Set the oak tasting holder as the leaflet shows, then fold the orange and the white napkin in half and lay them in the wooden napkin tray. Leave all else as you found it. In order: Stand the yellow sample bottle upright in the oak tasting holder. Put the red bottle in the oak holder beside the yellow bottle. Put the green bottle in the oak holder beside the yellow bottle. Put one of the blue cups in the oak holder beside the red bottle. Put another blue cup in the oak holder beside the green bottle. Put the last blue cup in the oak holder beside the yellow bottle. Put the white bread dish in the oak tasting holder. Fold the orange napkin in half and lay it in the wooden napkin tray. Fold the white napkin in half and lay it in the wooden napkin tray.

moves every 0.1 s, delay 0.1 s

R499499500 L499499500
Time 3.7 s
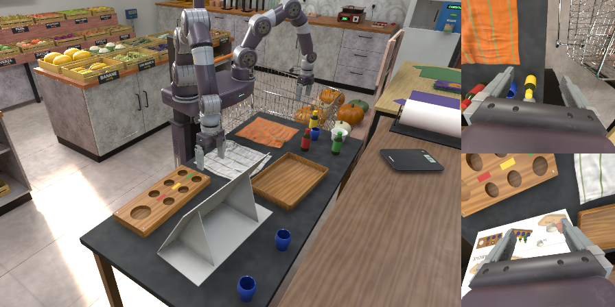C532 R487659488500600501569500572094e474544525 L609664665501600500570499572094e574547655

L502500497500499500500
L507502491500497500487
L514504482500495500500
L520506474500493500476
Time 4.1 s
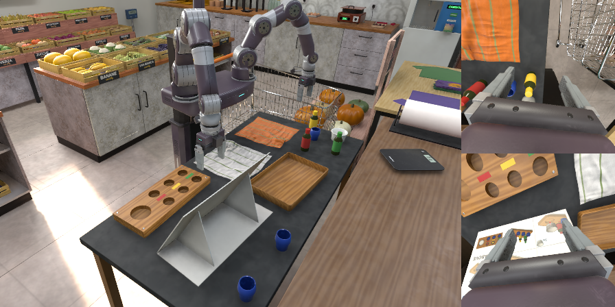C532 R487659488499600501569500572094e474544525 L612664662501600500567499574081e575548654

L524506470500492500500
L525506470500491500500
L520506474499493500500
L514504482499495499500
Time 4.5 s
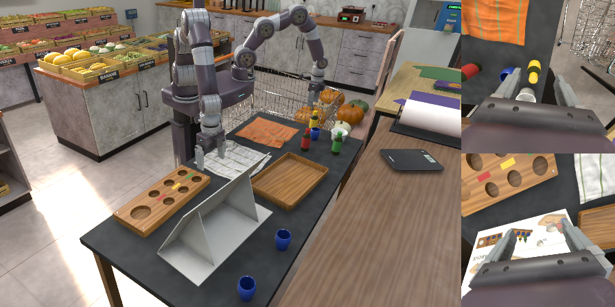C532 R487659488499600501569500572094e474544525 L622668649500600501558500581068e581553646

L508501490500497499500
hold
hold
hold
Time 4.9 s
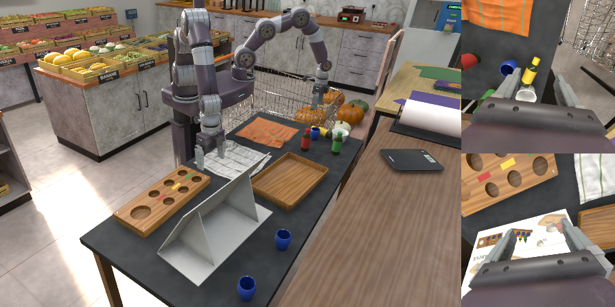C532 R487659488499600501569500572094e474544525 L625668645500600501555499584068e584555643

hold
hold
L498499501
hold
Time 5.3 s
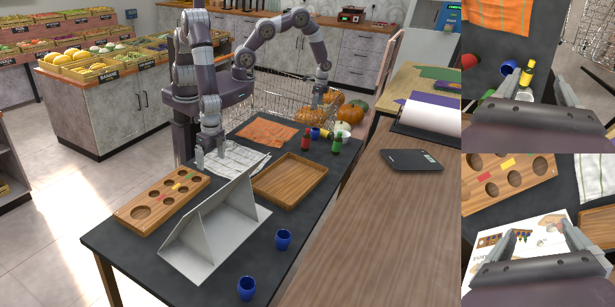C532 R487659488499600501569500572094e474544525 L625668645500600501555499583068e584555643

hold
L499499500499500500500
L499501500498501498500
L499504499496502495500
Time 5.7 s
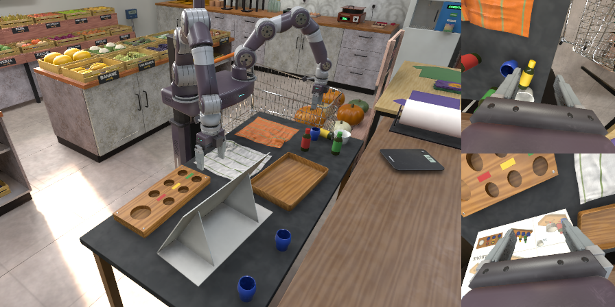C532 R487659488499600501569500572094e474544525 L625668645500600500555500583068e583555643

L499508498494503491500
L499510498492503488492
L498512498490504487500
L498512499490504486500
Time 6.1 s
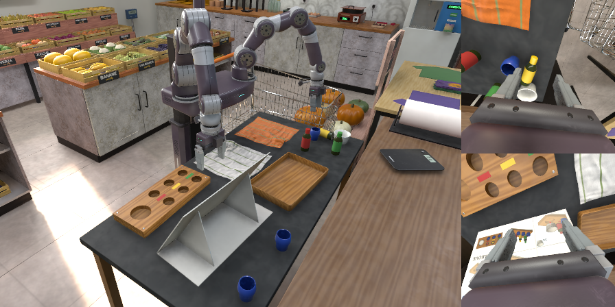C532 R487659488499600501569500572094e474544525 L625673644514598489559500581060e582556646

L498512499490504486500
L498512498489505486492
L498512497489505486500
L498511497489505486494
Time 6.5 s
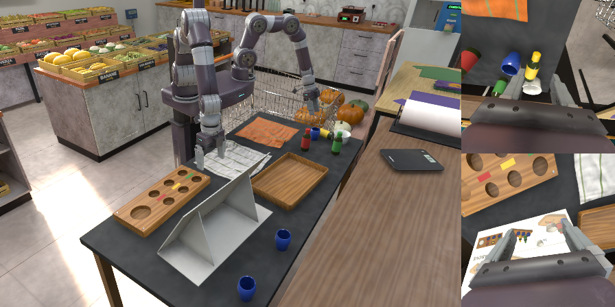C532 R487659488499600501569500572094e474544525 L624679643531591473564501577052e574565651

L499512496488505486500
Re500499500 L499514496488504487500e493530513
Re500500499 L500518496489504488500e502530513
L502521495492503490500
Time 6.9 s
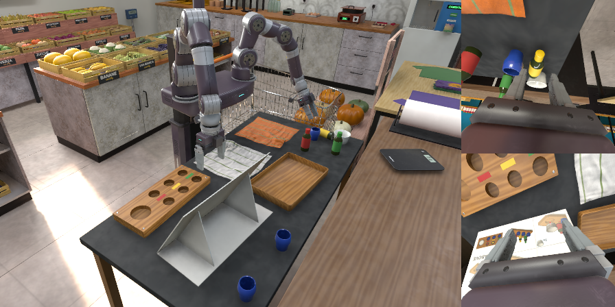C532 R487659488499600501569500572094e474544525 L624685642545578457569500572046e567577656

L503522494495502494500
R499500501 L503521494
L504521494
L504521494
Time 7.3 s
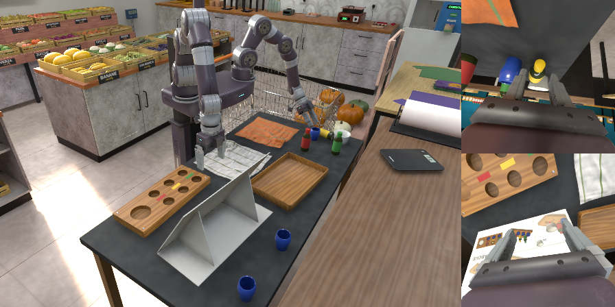C532 R487659489499600501569500572094e474544525 L626695640549572451571500570046e570590659

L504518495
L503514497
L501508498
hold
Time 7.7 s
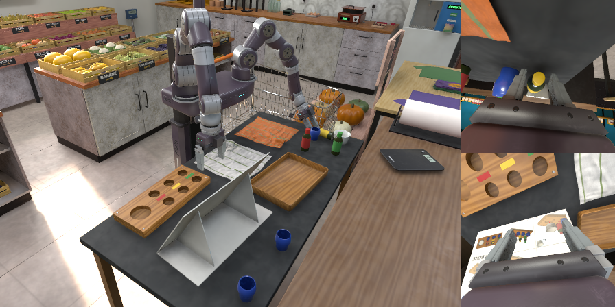C532 R487660489499600501569500572094e474544525 L627703638549572450571500570046e572598658

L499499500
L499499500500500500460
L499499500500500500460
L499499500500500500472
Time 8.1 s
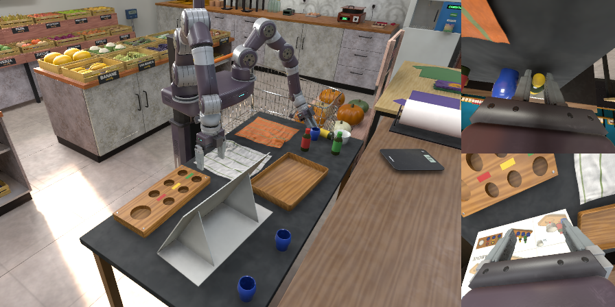C532 R487659489499600501569500572094e474544524 L628703637549572451571500570022e572598657

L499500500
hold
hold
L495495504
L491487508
